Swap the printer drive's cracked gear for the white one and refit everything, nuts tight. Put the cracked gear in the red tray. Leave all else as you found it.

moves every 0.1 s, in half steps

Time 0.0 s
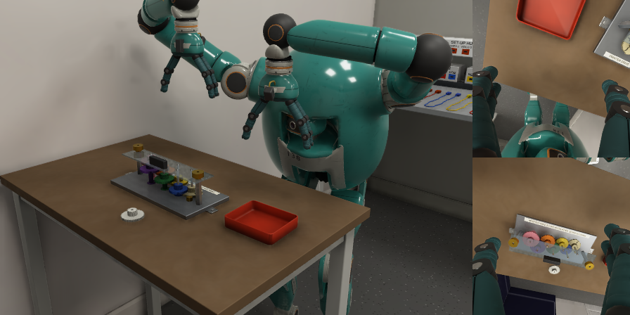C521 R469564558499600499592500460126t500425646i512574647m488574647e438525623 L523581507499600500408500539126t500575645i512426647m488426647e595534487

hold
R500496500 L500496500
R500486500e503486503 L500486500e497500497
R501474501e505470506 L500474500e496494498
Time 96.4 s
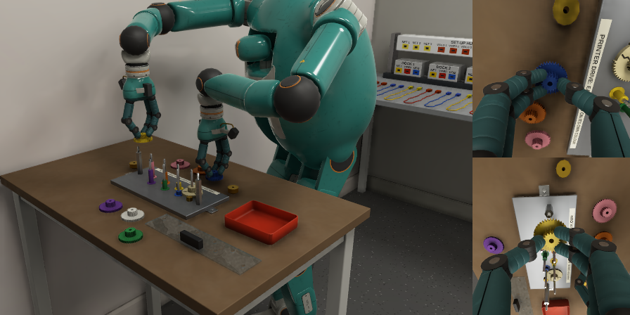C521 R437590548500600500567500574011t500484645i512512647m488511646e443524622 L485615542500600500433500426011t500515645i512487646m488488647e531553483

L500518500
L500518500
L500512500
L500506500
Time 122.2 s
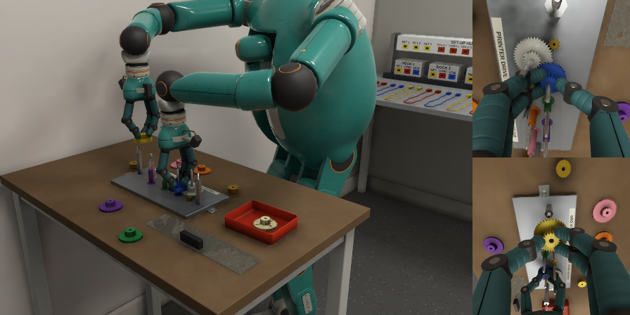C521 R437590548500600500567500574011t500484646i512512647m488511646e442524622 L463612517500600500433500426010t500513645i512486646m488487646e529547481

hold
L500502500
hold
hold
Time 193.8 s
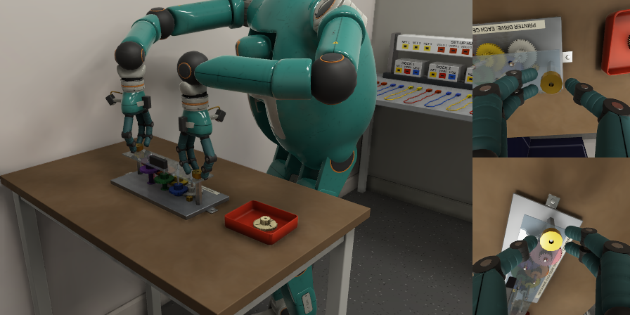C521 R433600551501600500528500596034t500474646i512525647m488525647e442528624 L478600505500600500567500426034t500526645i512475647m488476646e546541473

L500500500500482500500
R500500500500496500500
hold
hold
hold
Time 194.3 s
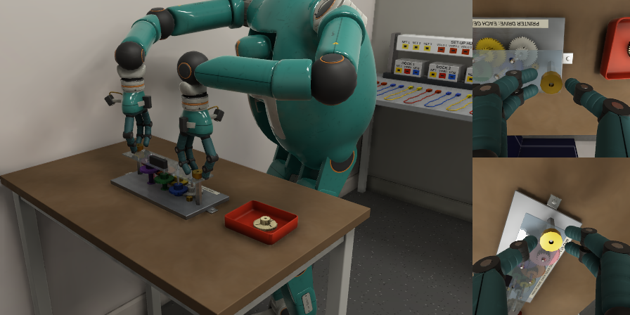C521 R433600551500600500524500597034t500474646i512525647m488525647e442528624 L478600505500600500570500429034t500526645i512475647m488476646e546542473

Rt500505500i500496500m500496500 Lt500496500i500505500m500504500
Rt500506500i500495500m500495500
Rt500506500i500495500m500495500 Lt500496500i500506500m500505500
Rt500506500i500495500m500495500 Lt500496500i500506500m500505500
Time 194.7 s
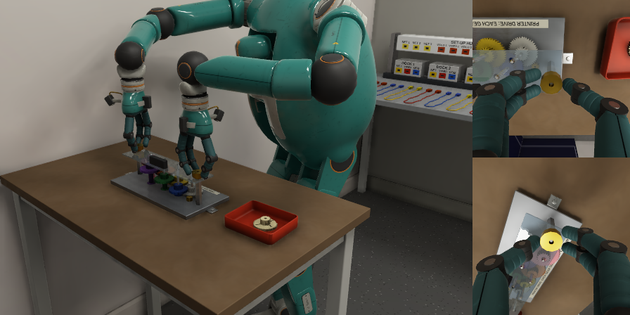C521 R433600551500600500525500597026t500478646i512521647m488521647e442528624 L478600505500600500570500429026t500523645i512479647m488479646e546542473

Rt500501499i500495500m500495500 Lt500496500i500506500m500504500
Rt500500499i500495500m500495500 Lt500501500i500506500m500505500
Ri500495500m500495500 Lt500501500i500506500m500500501
Rt500506498i500498499m500498499 Lt500494498i500504498m500504499
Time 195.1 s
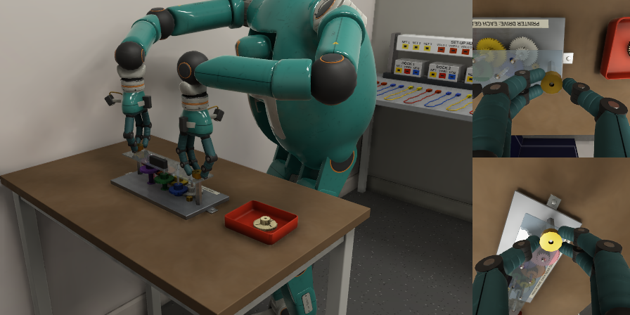C521 R433600552500600500525500597022t500477646i512516647m488516647e442528624 L478599505500600500570500428022t500523646i512485648m488482647e546542473

Rt500513497i500495498m500495498 L500500500t500486496i500507497m500507497
Rt500518494i500491496m500491496 Lt500484495i500509496m500510496
R500500500500504500500t500518493i500489496m500489496 L500498500500504500500t500488496i500508497m500507497
R501500501500518500500t500518493i500488495m500488495 L500498500500518500500t500488496i500509497m500509497
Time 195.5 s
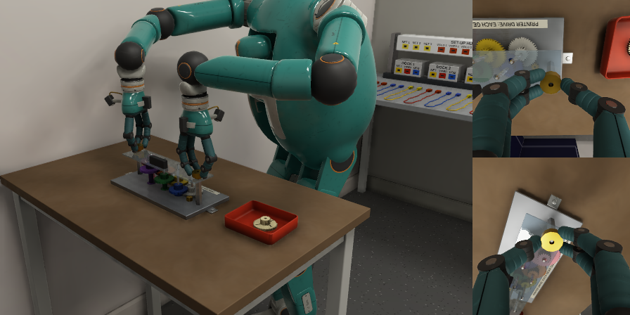C521 R433600551500600500527500596019t500480645i512516646m488517647e442528624 L478600505500600500568500427019t500520645i512485647m488483646e546542473

R501500501500538500500t500517493 L499500501500538500500
R501500501500568500500i500489496e501494501 L499500501500566500500
R501500501500594500500 L500498500501592499500t500487495i500510496m500510497
R501500501501606501500 L500500500501602499500t500485494i500511495m500511496
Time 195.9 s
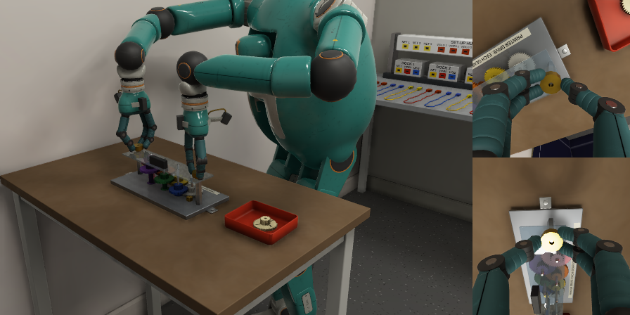C521 R433600551500600500574500567019t500480645i512516646m488516646e442528624 L478600504501600500520500402019t500520645i512485647m488483646e546540473

R501500501501608501500 L499500501501604501500
R501500501500608500500e497498500 L499498501501604501500t500484494
R501500501500608500500 L499498501500604500500i500512496m500512496
R501500499500606500500 L499498501501604499500
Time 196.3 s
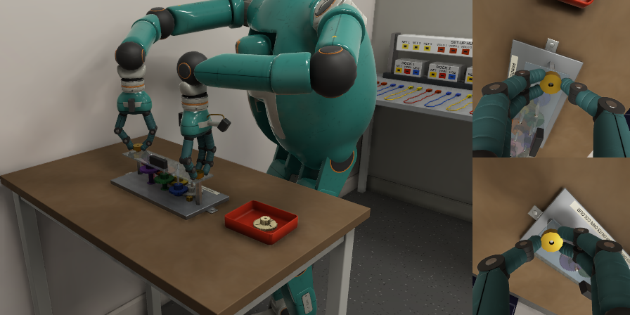C521 R433600551500600500600500493019t500480645i512516646m488517646e442528624 L478600504500600499445500416018t500519645i512485647m488483646e545538472

R501498499500606500500 L500498503501604499500
R501498499501608499500 L500498503503604500500
R501500499501608499500e500498497 L500500503503604500500
R501500499501606501500 L500500503501604501500
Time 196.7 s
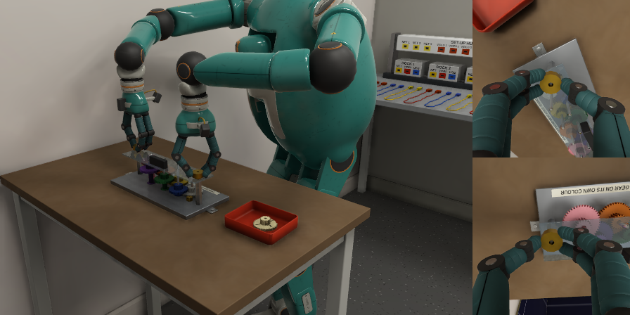C521 R433600552500600500564500423019t500480645i512516646m488516646e442529624 L478600504500600500402500479018t500519645i512485647m488483646e545536472

R501498499501606501500 L500498503500604500500
R501498499500606500500 L501498501500604500500e496484498
R500500500500606500500 L501500501501604499500
R500500500501608501500e501498499 L501500501501604499500
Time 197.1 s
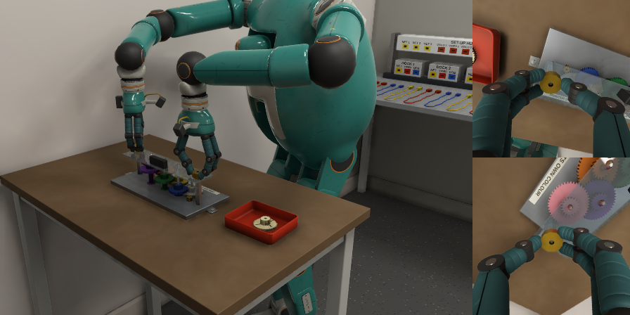C521 R433600552500600500490500400019t500480645i512516646m488517646e442530624 L477600504500600500416500554018t500519645i512485647m488483647e544533472

R501498499501608501500t500515495i500491497m500490497 L501500501503604500500
R500498500501606501500t500512496i500493498m500491498 L501500501503604500500
R500500500500606500500 L501500501500604500500
R500500500500608500500m500491497e500500500 L501498501500604500500
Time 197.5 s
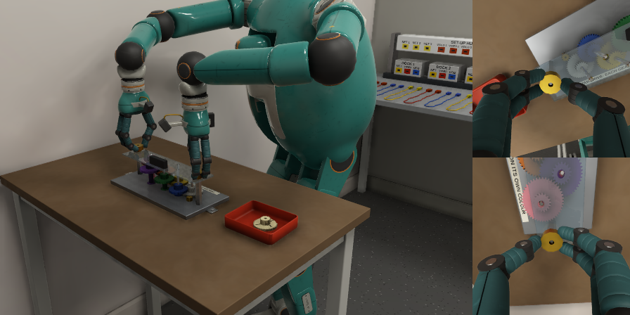C521 R433600552500600500422500438019t500480646i512516646m488517647e442530624 L478600505500600500478500598018t500519645i512485647m488483647e544532471

R500500500501608501500 L500498500501604499500
R500500500501606501500 L500500500501604499500
R500500500500602500500 L500500500501604501500
R500500500500582500500e500498500 L500500500501604501500
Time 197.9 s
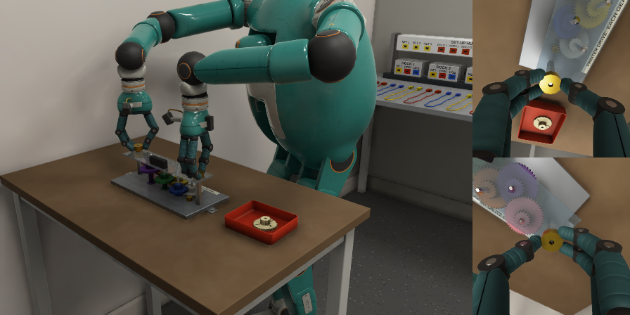C521 R433600551500600500400500510019t500480646i512516646m488517647e442531625 L478600505500600500553500585018t500519645i512485647m488483647e544531471

R500500500500556500500 L500498500501600499500
R500500500500528500500 L500498500501578499500
L500500500500554500500
L500500500500528500500
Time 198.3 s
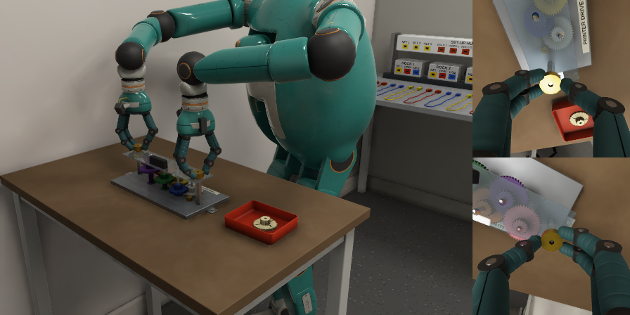C521 R433600551500600500404500528019t500480646i512516646m488517647e442530625 L478600505500600500588500547018t500519645i512485647m488483647e544530471

hold
hold
R500500500500520500500 L500498500500520500500
R500500500500540500500 L500498500500538500500
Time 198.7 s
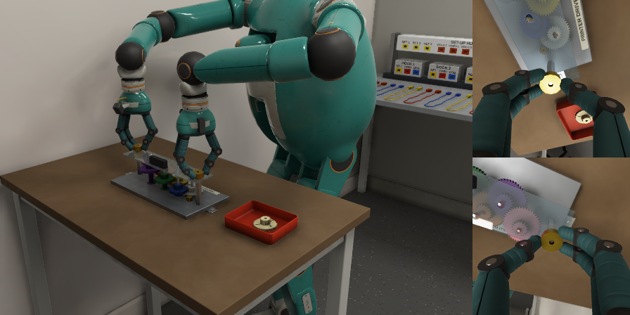C521 R433600551500600500407500537019t500480646i512516646m488517647e442530625 L478600505500600500593500537018t500519645i512485647m488483647e544530471

R500500500500546500500 L500500500500546500500
R500500500500542500500 L500500500500544500500i500513495
R500500500500526500500 L500500500500526500500
hold
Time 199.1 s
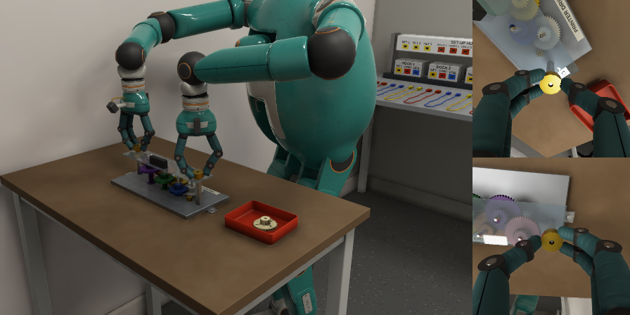C521 R433600551500600500419500559019t500480646i512516646m488517647e442531625 L478600505500600500599500514018t500519645i512485647m488483647e544529471

Rt500514495i500491497m500489496 L500500500501502499500
Rt500516494i500490496m500488495
Rt500517493i500489496m500487495
hold
hold
Rt500514495i500491497m500489496
Rt500512496i500493498m500491497
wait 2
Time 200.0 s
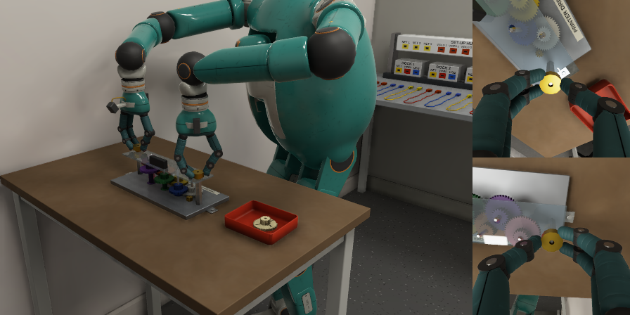C521 R433600551500600500419500558019t500480646i512516646m488517646e442531625 L478600505500600500599500513018t500519645i512485647m488483647e544529471

R500500500501520499500t500514495i500491497m500489496 L500500500500520500500
R500500500501540499500t500515494i500490496m500488496 L500500500500540500500
R500500500500548500500t500517493i500489496m500487495 L500500500500546500500
R500500500501544501500e499496501 L500500500500544500500
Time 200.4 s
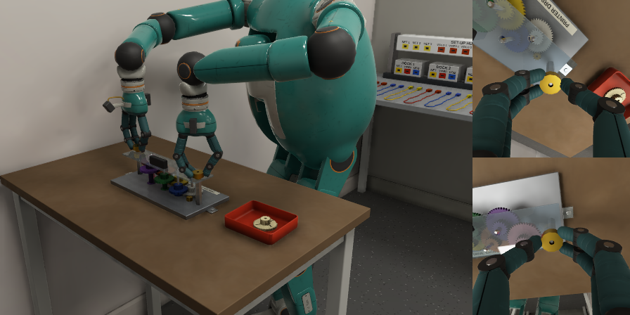C521 R433600551500600500438500578019t500481645i512515646m488517646e442532625 L478600505500600500599500487018t500519645i512485647m488483647e544529471

R500500500500526500500 L500500500500528500500
R500500500500510500500
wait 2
Rt500512495i500492497m500490496 Lt500488496i500510496m500508497
Rt500504499i500497499m500496499 Lt500496499i500504499m500503499
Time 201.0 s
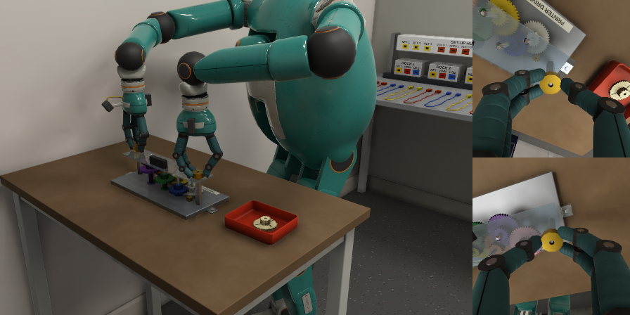C521 R433600551500600500444500583018t500481645i512515646m488517646e442531624 L478600505500600500598500479018t500519645i512485647m488483647e544529471

R500498500t500499500i500501500m500501500 Lt500501500i500499500m500499500
Rt500498500i500502500m500502500 Lt500502500i500498500m500498500
Rt500497500i500503500m500503500 Lt500503500i500497500m500497500
Rt500496500i500504500m500504500 Lt500504500i500496500m500496500
Rt500492500i500512500m500508500 Lt500510500i500489500m500491500
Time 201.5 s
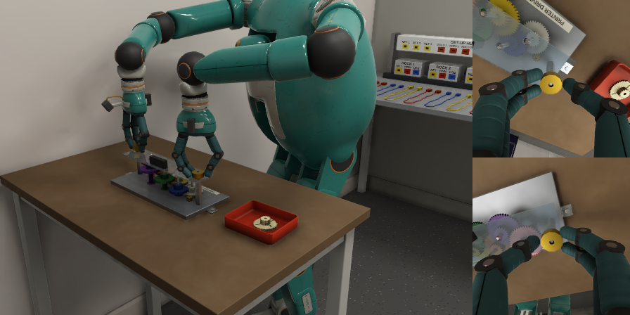C521 R433600551500600500444500583027t500476646i512519646m488521647e442531624 L478600505500600500598500479027t500524646i512480647m488479647e544529471

Rt500494500i500510500 Lt500506500
Ri500507500
Rm500503500
hold
hold
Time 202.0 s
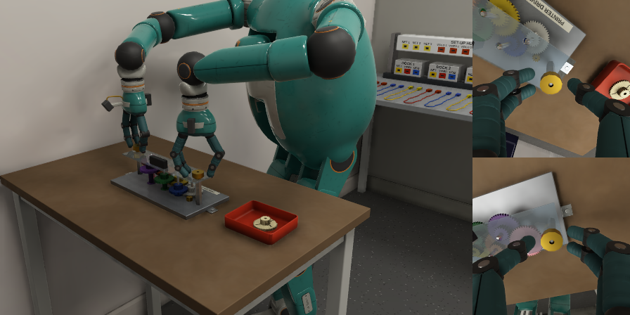C521 R433600551500600500444500583040t500471646i512528646m488528647e442531624 L478600505500600500598500479040t500529646i512472647m488472647e544529471

R500498500 L500496500
R500488500 L500486500
R500476500 L500476500
R499466501 L497466500e500476500
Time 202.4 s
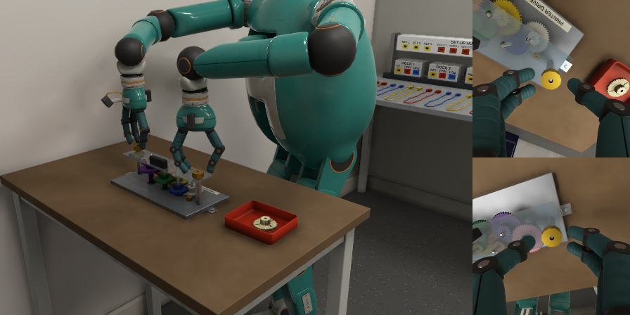C521 R433597551500600500444500583040t500471646i512528646m488528647e442530625 L478596505500600500598500479041t500529646i512471647m488472647e544527471

R499458501 L499460501
R500454500 L500456500
R503460500 L501460499
R500460500 L499460499
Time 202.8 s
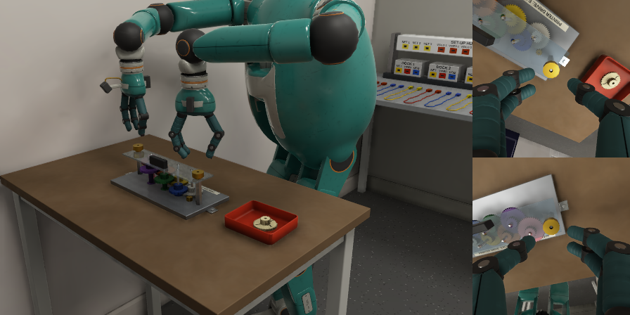C521 R433587551500600500444500583040t500471646i512528646m488528647e441525625 L478587504500600500598500479041t500529646i512471647m488472647e544522471

R499464499 L500464500
R500478500 L500476500
R500490500 L500488500
R500496500
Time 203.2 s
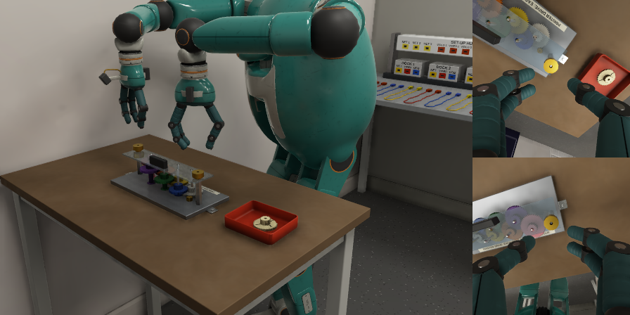C521 R433583551500600500444500583040t500471646i512528646m488528647e441522625 L478582505500600500598500479041t500529646i512471647m488472647e544520471

hold
hold
hold
L500500500
